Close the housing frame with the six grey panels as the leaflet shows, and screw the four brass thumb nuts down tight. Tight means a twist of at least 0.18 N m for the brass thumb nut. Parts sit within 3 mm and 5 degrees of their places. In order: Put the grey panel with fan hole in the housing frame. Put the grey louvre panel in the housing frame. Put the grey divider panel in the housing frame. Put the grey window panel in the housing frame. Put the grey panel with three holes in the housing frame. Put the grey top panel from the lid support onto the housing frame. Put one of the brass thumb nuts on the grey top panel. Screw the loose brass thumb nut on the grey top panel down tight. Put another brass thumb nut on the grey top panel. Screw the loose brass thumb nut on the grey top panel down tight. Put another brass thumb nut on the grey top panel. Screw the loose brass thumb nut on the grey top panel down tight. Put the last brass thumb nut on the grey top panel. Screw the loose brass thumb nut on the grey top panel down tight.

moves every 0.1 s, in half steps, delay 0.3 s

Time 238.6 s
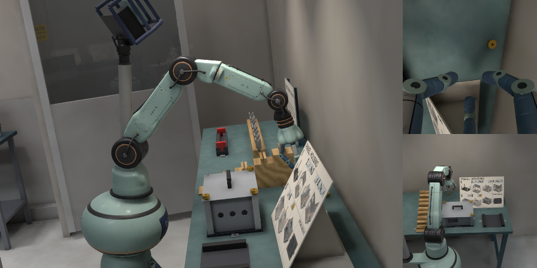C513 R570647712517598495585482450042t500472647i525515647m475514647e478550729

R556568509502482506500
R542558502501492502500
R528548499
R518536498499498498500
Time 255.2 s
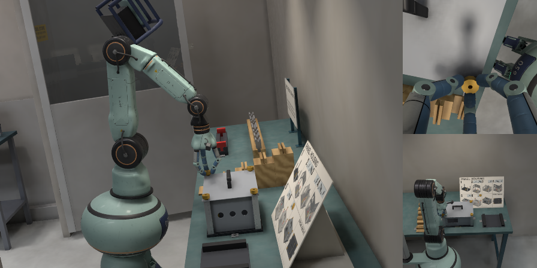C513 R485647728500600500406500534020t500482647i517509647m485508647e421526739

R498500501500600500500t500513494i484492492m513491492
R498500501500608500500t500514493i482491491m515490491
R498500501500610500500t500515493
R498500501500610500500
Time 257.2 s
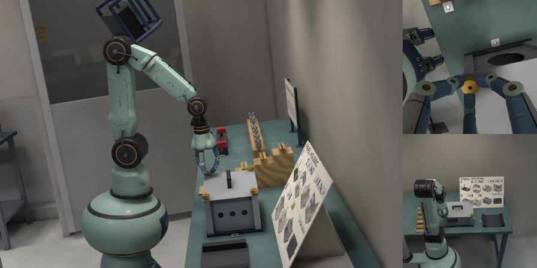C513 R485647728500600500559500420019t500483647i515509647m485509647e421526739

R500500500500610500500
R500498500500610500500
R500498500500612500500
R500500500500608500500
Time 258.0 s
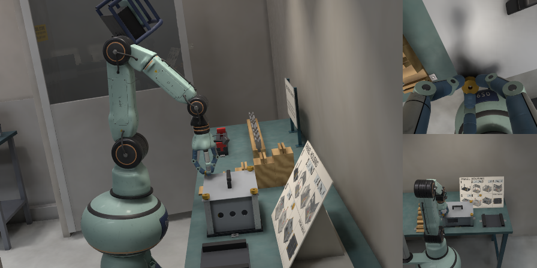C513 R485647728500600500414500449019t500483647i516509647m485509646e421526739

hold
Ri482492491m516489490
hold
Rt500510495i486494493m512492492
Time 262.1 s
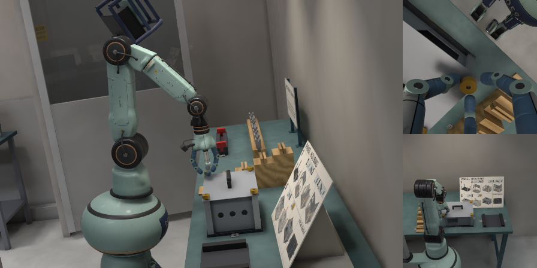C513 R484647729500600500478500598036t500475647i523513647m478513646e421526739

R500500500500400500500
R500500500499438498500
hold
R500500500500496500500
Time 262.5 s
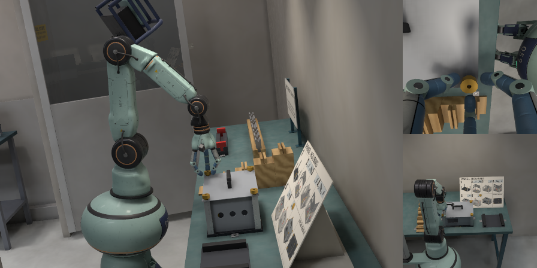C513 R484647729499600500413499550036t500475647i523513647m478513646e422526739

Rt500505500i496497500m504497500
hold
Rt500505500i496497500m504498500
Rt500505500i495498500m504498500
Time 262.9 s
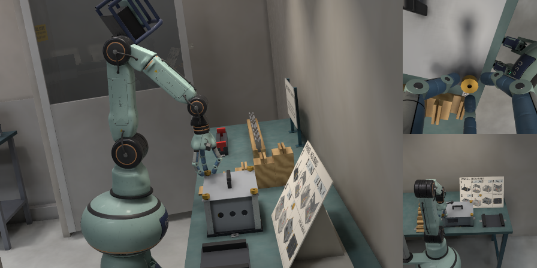C513 R484647729500600500405500533034t500476647i522513647m478513647e421526739

Rt500503500i495498500m504498500
Rt500499500i495498500m504498500
Ri500500499m504497500
Rt500504499i496498498m502499499
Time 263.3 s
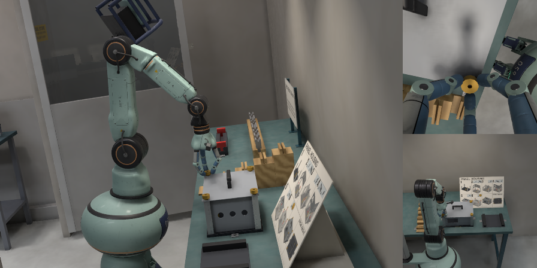C513 R485647729500600500406500533024t500481647i517510647m483510647e422526739

Rt500510496i490494495m508496495
Rt500512495i486492493m512494493
R500500500500506500500
R500500500500530500500t500510496
R500500500500556500500m510493495
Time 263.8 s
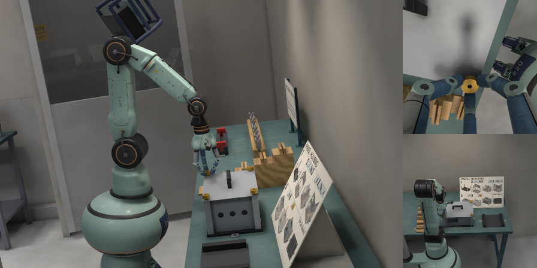C513 R484647729500600500406500533020t500481647i516510647m485509646e421526739

R500498500500582500500
R500498500500602500500
R500500500500608500500t500511495i486492493m512493493
R498500501500608500500t500513494i485491492m514492492
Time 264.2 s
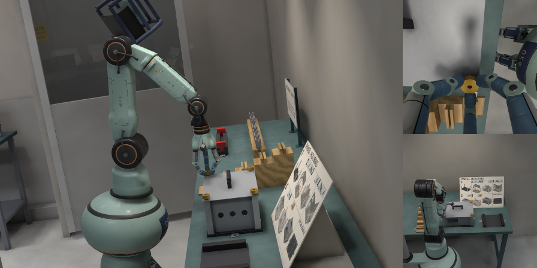C513 R485647729500600500426500567020t500481647i515509646m486509646e422526739

R498500501500610500500t500514493i483490491m515491491
R498500501500610500500i484491491
R498498501500610500500
R498498501500610500500i485490491
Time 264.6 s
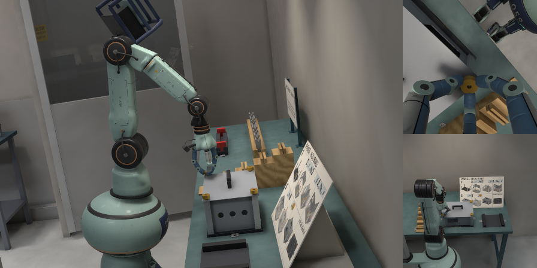C513 R485647728500600500489500599019t500481647i515509646m485508646e422526739

R498498501501610502500
R497498502501610502500
R497498502500610500500
R497498502500610500500
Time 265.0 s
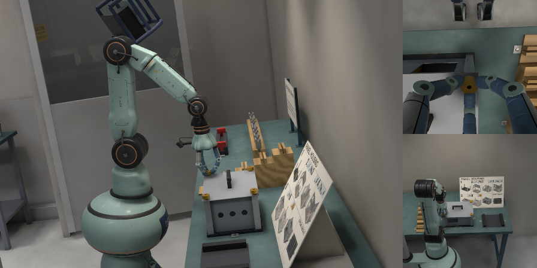C513 R485647728500600500566500575019t500482646i514510646m485508646e422526739

R497498502500610500500
R498498504500610500500i486488491m516491491
R498498504500610500500
R498498504500610500500
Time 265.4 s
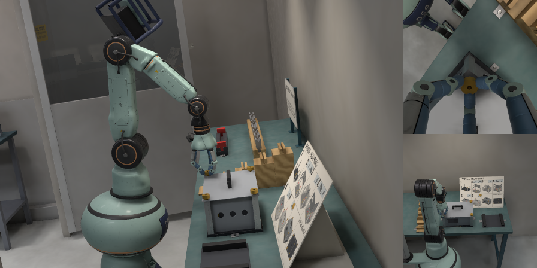C513 R485647728500600500600500501019t500482646i513510646m485509646e422526739

R498498504500610500500
R498498504500608500500
R499498503500610500500
R499498503500610500500
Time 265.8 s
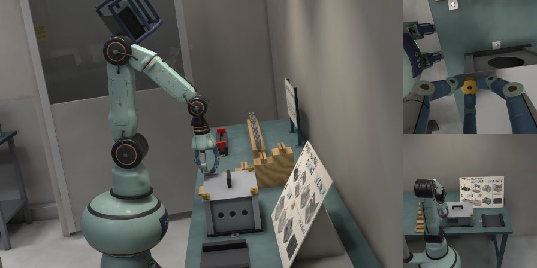C513 R485647728500600500568500426019t500483646i514511646m485509646e422526739

R500498504500612500500
R500498504500610500500
R499498503500608500500
R501498502500610500500
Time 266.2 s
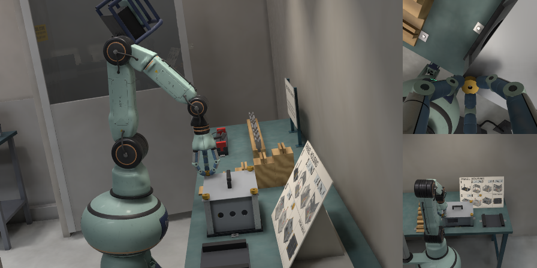C513 R484647728500600500490500401019t500483646i514510646m485510646e422526739

R501498502500610500500
R501498502499606498500
R501498502499592498500
R501498502500570500500
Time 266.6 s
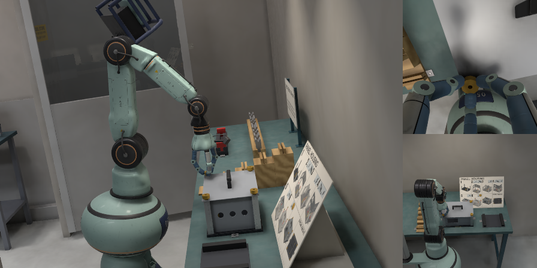C513 R484647728499600500419499441019t500483646i515510646m486509646e422526739

R501498502500540500500
Rt499511495i486490492m512492493
Rt499510496i488491493m510492494
R500498500t499511495i486490492m512491493
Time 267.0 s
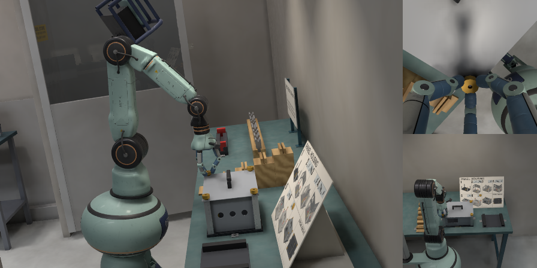C513 R484647728500600500400500498019t500482646i515510646m486509646e422526739

Rt500509496i488492494m510493495
Rt500503498i496497498m504498498
Rt500499500i501501500m499501500
Rt500497500i503502500m497502500
Rt500495500i504502500m496502500
Rt500494500i505503500m494503500
Rt500496500i504502500m495502500
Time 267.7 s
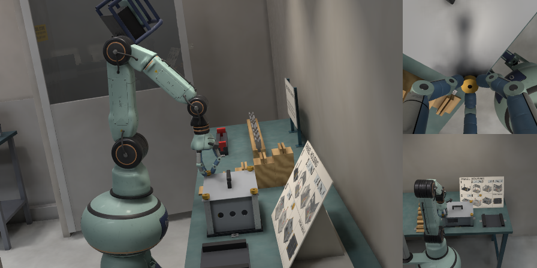C513 R484647728500600500400500501022t500481646i516510647m485510646e422526739

Ri502501500
R500500500500498500500
R500500500500488500500
R500500500501472502500
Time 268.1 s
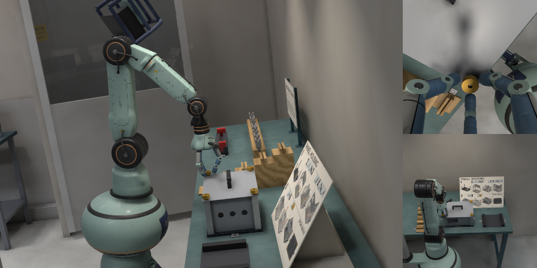C513 R484647728500600500400500501033t500475647i521513647m480513646e421526739

R500500500501440502500
R500500500502410499500
R500500500502394499500
R500500500500392500500
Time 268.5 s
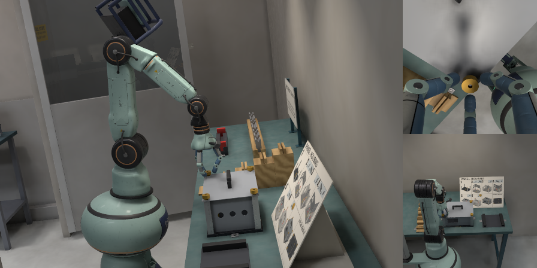C513 R484647728499600500401499484035t500475647i522513647m478513646e422526739

R500500500500392500500
R500500500502390499500
R500500500502390499500
R500500500500392500500
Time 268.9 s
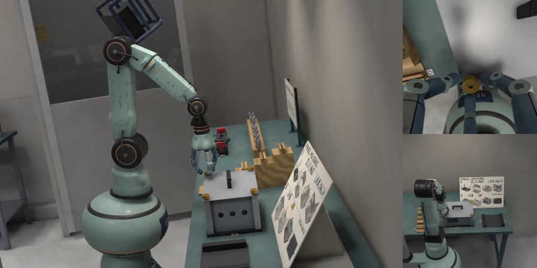C513 R484647728499600500435500424035t500475647i522513647m478513646e422526739

R500500500500390500500
R502500499502390499500
R500500500502390499500
R500500500500392500500
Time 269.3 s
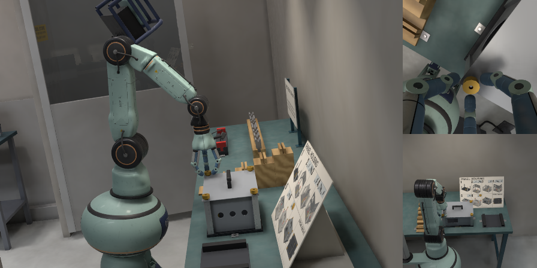C513 R484647728499600500512500401035t500475647i522513647m478513646e422526739

R500500500500390500500
R500500500500390500500
R500500500500390500500
R500500500502392499500
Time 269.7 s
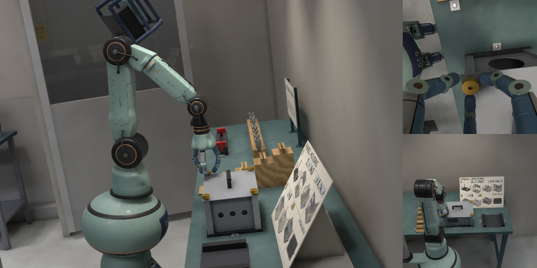C513 R484647728500600500582500443035t500475647i522513647m478513646e422526739

R500500500502392499500
R500500500500390500500
R500500500500390500500
R500500500500390500500
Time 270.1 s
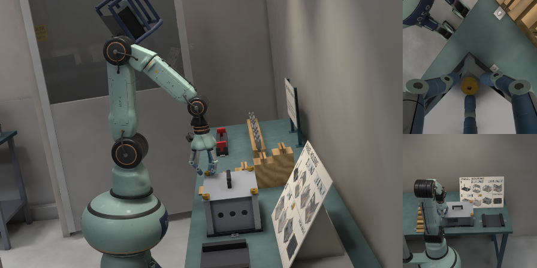C513 R484647728500600500598500522035t500475647i522513647m478513646e422526739

R500500500499392498500
R500500500499392498500
R500500500500390500500
R500500500500390500500
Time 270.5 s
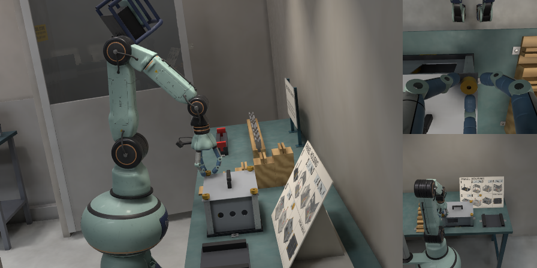C513 R484647728500600500539500592035t500475647i522513647m478513646e422526739

R500500500500390500500
R500500500500390500500
R500500500500392500500
R500500500502400499500
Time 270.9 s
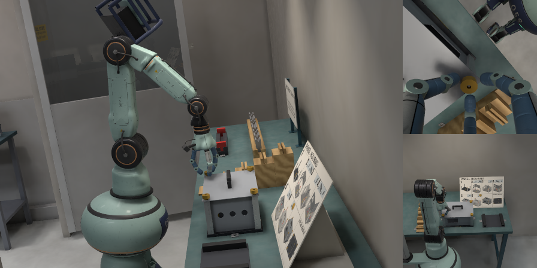C513 R485647728500600500458500591035t500475647i522513647m478513646e422526739

R500500500502436499500
R500500500500478500500
hold
Rt500505500i495497500m503498500
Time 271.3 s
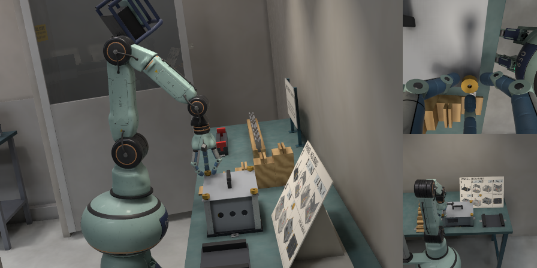C513 R485647728500600500409500542035t500475647i522513647m478513646e422526739

hold
Rt500505500i495497500m503498500
Rt500505500i495497500m504498500
Rt500501500i499499499m504498500
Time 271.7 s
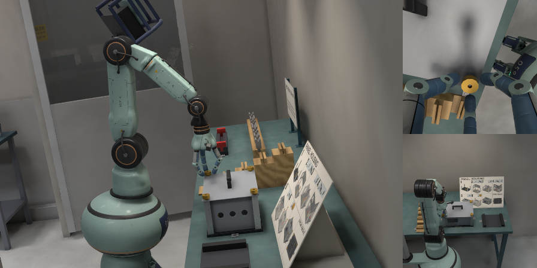C513 R485647728500600500406500533033t500476647i521513647m479513646e422526739

Ri500499499m504498500
Rt500499499m504497500
Rm504497500
Rt500503499i496498499m502499499
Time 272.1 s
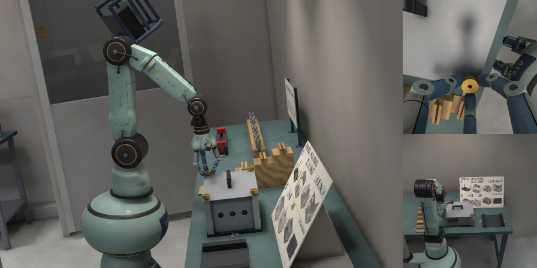C513 R485647728500600500406500533024t500480647i517510647m483510646e422526739

Rt500509497i490494495m508495495
Rt500513495i484491492m514492492
Rt500510496i488493494m511494494
R500500500500504500500
R500500500500528500500
R500498500500556500500
R500498500500582500500
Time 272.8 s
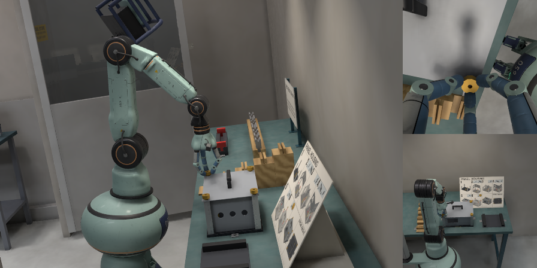C513 R485647728500600500406500534020t500481646i517509646m486508646e422526739

R500500500500602500500
R498500501498608501500t500510495i487493493m511493493
R498498501499610503500t500511495i485493492m513492492
R498500501501610502500t500513494i484492491m515492491
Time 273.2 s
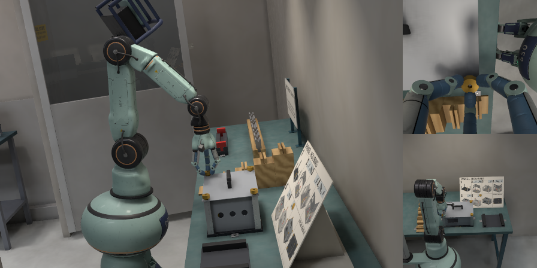C513 R485647728500600500426500567020t500481646i517509646m486508646e422526739

R497500499500610500500i484492492
R498498501500610500500m515493492
R498498501500610500500
R497498502501610502500
